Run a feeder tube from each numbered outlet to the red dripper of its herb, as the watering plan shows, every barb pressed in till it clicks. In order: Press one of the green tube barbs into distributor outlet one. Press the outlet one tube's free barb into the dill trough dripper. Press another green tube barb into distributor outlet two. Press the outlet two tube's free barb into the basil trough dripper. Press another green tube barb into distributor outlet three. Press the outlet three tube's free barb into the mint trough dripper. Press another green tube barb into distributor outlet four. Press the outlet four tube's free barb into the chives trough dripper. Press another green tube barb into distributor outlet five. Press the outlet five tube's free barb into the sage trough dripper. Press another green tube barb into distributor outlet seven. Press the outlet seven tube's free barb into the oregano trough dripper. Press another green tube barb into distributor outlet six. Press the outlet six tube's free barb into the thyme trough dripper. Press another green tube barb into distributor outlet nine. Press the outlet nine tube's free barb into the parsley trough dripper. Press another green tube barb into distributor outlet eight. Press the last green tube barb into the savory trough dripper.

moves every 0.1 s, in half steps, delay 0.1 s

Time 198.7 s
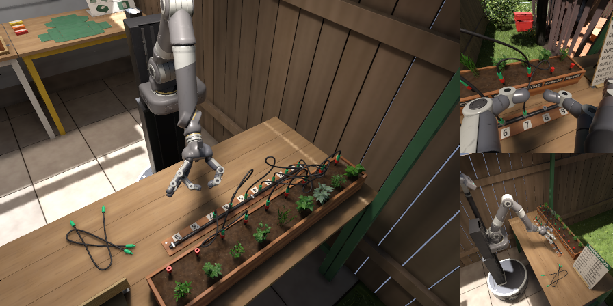C545 R482708417524550417404498471023t500476657i530624657m500522660r470625657e455585520

R397534527535502527500
R389540519539504528500
R384542512539504528500
R383542508537506525500
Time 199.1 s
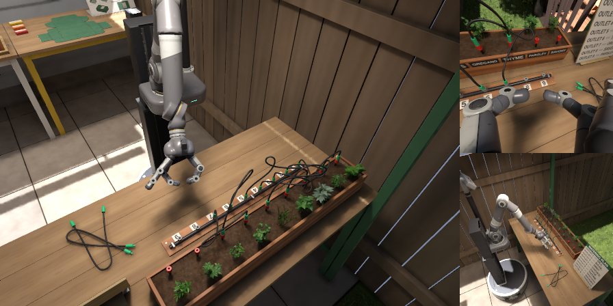C545 R460716423511573432405488471023t500476657i530624657m500522660r470625657e447582522

R384542504536508523500
R395540502531506517500
R405536501528506513500
R406536499526506512500
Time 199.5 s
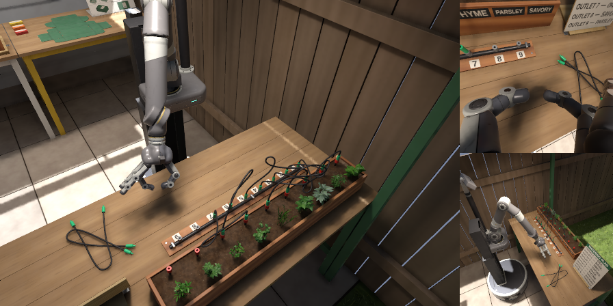C545 R435726425496588452406481471023t500476657i530624657m500522660r470625657e438585514

R396540496528506511500
R388544494533506510500
R384546496536508506500
R384548494534508504500
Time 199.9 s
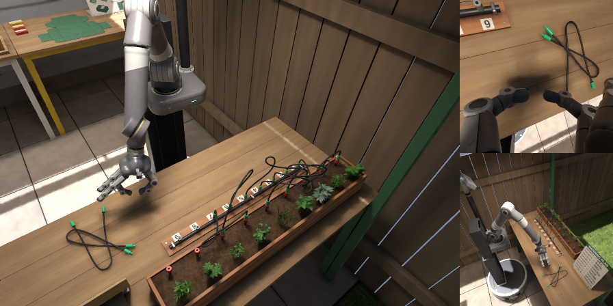C545 R411735425488596474406480471023t500476657i530624657m500522660r470625657e426593502

R385548492533506501500
R393548493529504499500
R409548495520502494500
R433542497510500494500
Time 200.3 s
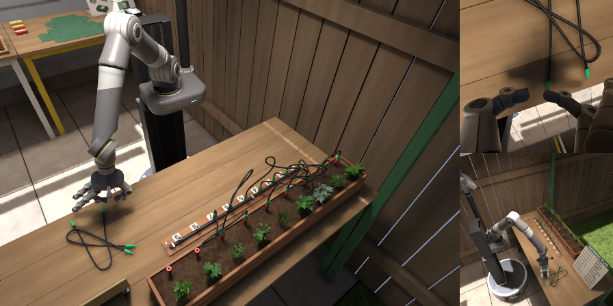C545 R386746424488599498405488471023t500476657i530624657m500522660r470625657e411607489

R464530498503500497500
R488516499
R498506500
hold
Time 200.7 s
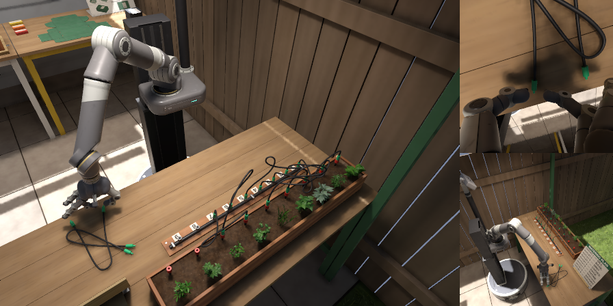C545 R379752423491600501405492471023t500476657i530624657m500522660r470625657e407611487

hold
hold
R502518500
R501538502t500503499i500498502m500495498r500499501
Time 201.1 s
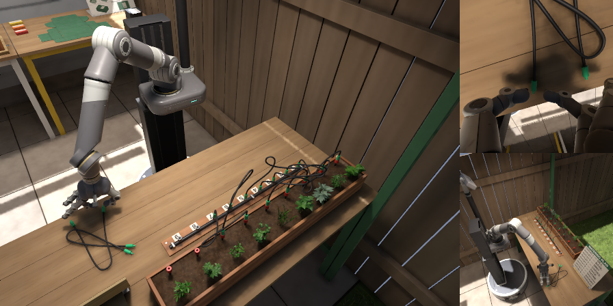C545 R379753423491600501405491471023t500476657i530624657m500522660r470625657e407612486

R502538500t500503500i500501500m500497500r500500499
R500526500t500503499i500498502m500495498r500499501
R500516502t500502501i500501499m500498501r500501499
R500510500t500503501m500496501
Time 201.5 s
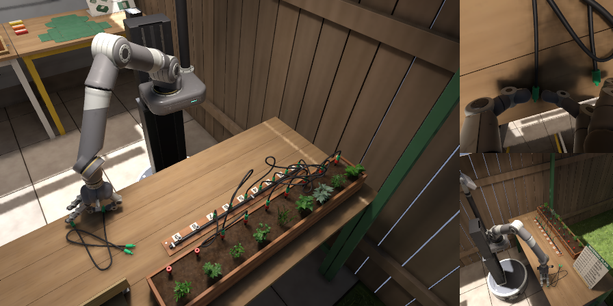C545 R380760424491600501405491471016t500478657i530622659m500518659r470622659e407616483

Rt500503501
Rt500504500m500496500
Rt500504500m500495500
Rt500504500m500495500
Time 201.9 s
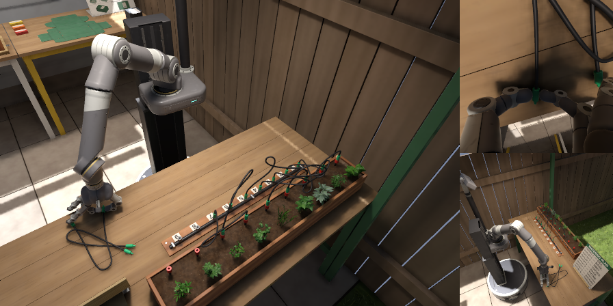C545 R380761424491600501405491471009t500482658i530622659m500514660r470623659e407616483

Rt500504500m500495500
Rt500500499m500498499
R500494500t500502498i500501499m500495497r500500499
R500484500t500503498i500499500m500494497r500499501
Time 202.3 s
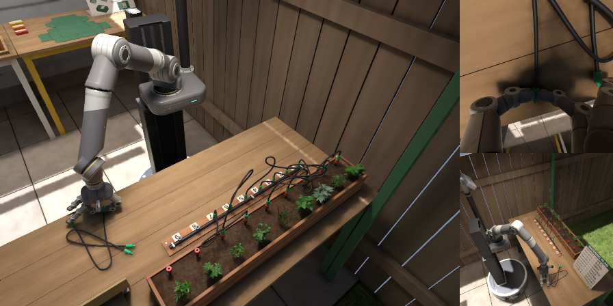C545 R380760424491600501405491471006t500483658i530622659m500512660r470622659e407615483

R500472500t500504498i500499501r500499501
R500468502i500499501m500493497r500500499
R500478502t500505497m500493496r500499500
Ri500499500m500492496r500499501
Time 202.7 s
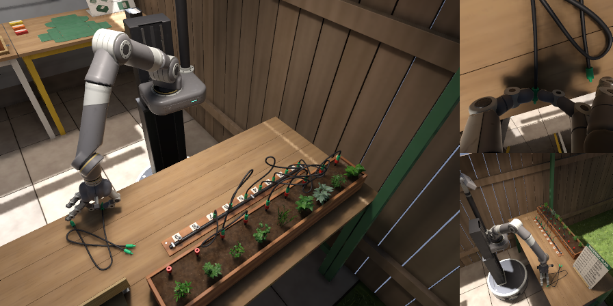C545 R380754424491600500405491471005t500483658i530620662m500512660r470619661e408612486

Rt500506497i500499501m500491495r500495504
Ri500499501r500493505
R500494498t500507496i500496503m500490494r500496503
R503468495i500498501m500489494r500496502e499484514
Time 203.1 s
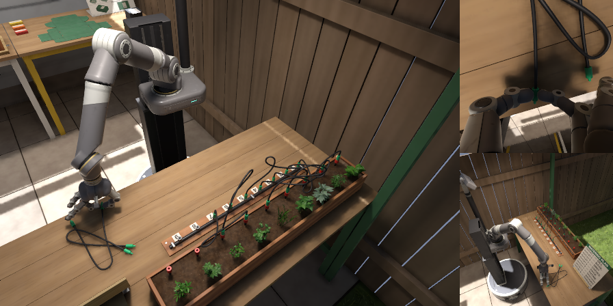C545 R380754424491600501405491471005t500483658i530618663m500512660r470614666e408612486

R506436491e504466526
R509404490500502500500t500508495i500497502m500487493r500496503e514454536
R513384487t500509495i500494504m500487492
R514374485500504500500i500493505m500486492r500497502
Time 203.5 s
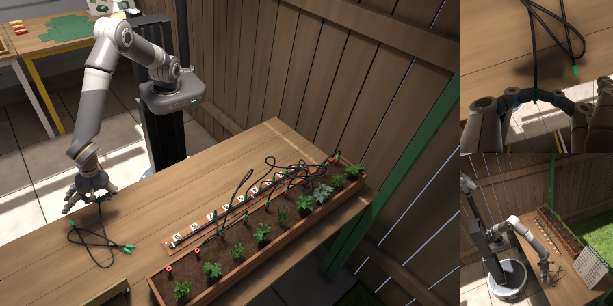C545 R382734421490600500405491472005t500483658i530614666m500511660r470611667e410602494

R512370484502506500500
R512368484502506499500t500510494i500496502m500484491r500497502
R512368484502506499500
R509368486502508500500t500512494i500497502m500483490r500498501
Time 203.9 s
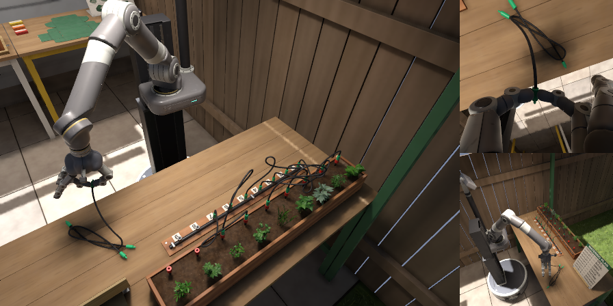C545 R384705418491600501403491476005t500483658i530607669m500511660r470608669e416593503

R509370486502510500500t500512493m500482489r500497501e510480527
R511370488500510498500i500498502m500482488r500497501
R509372490500510498500
R514372493498510500500t500513492i500497501m500480487r500498501
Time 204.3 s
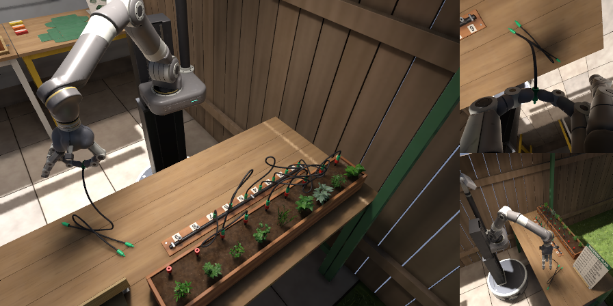C545 R386676415491600501402491483005t500483659i530606671m500511661r470604671e418589508

R519370498496512501500
R522368503494514501500t500514491i500498501m500479486r500498502
R525368506491516502500i500498501m500478485r500497502
R529372509489516502500
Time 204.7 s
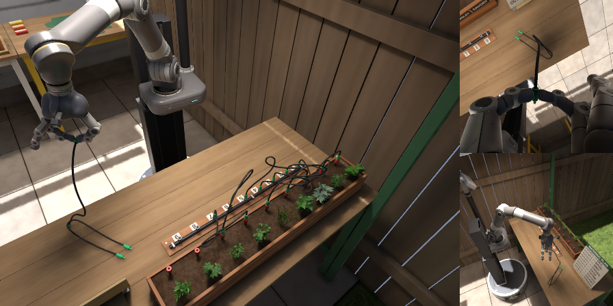C545 R391647416490599496401489495005t500483659i530603672m500511661r470603672e422585514

R533372510487516503500t500515490i500497502m500477484r500497502
R534372514487518503500
R539376517489522504500t500516489i500497502m500476483r500497501
R543386518488524506500
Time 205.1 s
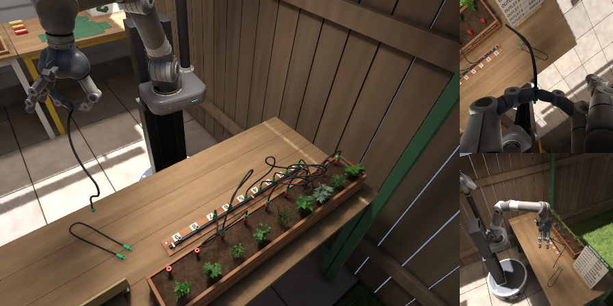C545 R398618419486598488401487510005t500483659i530600674m500511661r470600674e426583519

R546406521488524506500t500517489i500497501m500474482r500497501
R544446523493522503500
R540492522498518501500t500518488i500497501m500473481r500498501
R537544519498518500500
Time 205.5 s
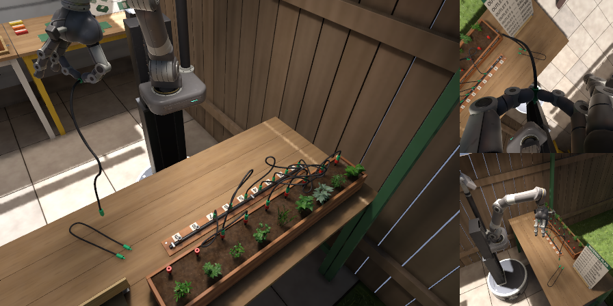C545 R408606424481597484405486528005t500483659i530597675m500511661r470597675e431580524

R538578523499518498500
R537602525499516496500i500498501r500498501
R534618522499514496500
R530626519497512493500
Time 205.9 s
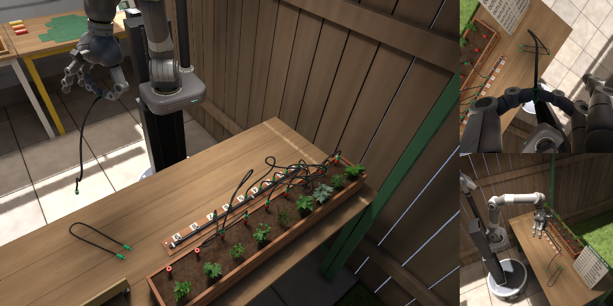C545 R416628429481597486409488540005t500484659i530595676m500511661r470595676e433577536

R528626519496512493500
R526624519495510495500
R523626516497506495500
R520624511496504493500
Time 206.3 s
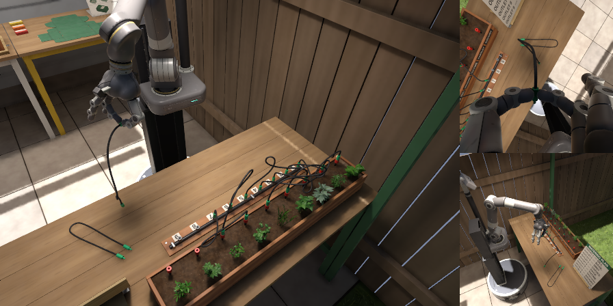C545 R422657433484598485412493547005t500484659i530595676m500511661r470595676e433576541

R517622506494502492500
R514624503494500492500
R515628499492500492500
R515630495490500491500e492508465
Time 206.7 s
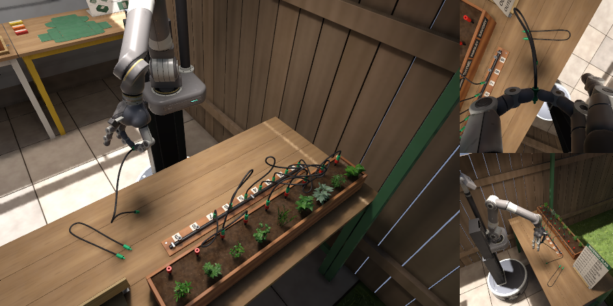C545 R426685433490598481412500548005t500484659i530595676m500511661r470595676e433577536

R515628495488500491500
R514628491486500491500
R520628486486498491500
R523616481483500494500
